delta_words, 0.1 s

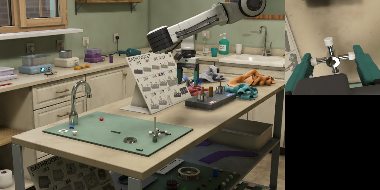R 216 378 1904, 0 100 0, 87 0 -50, 71. Base. Camera 529, 0 23 97, 100 0 0

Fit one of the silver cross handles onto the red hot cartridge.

R right 38 up 7 away 40 cw 2 close 6 B500500500
